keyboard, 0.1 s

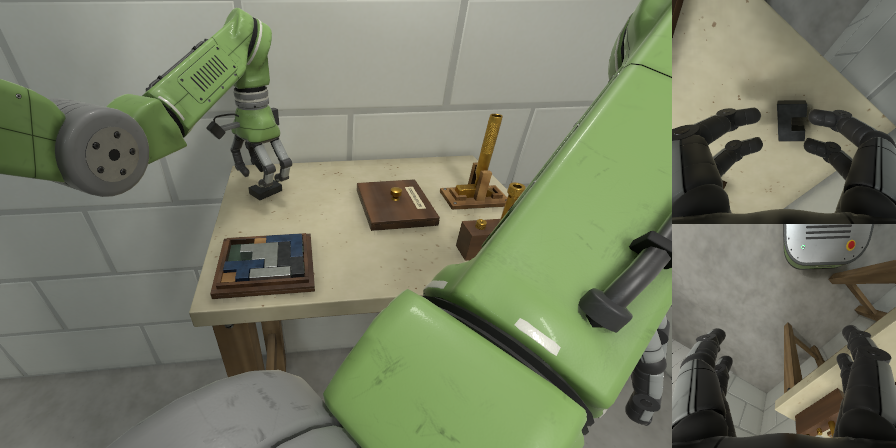R 195 276 203, 0 100 0, -76 0 65, 126, tips 18 -74 147, 18 74 147, -18 74 147, -18 -74 147. L -149 344 639, 0 100 -1, -67 1 74, 46, tips 18 31 130, 18 -31 130, -18 -31 131, -18 31 131. Base. Camera 383, 0 58 81, 100 0 0

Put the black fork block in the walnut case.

L> a1 f4 w4 x1
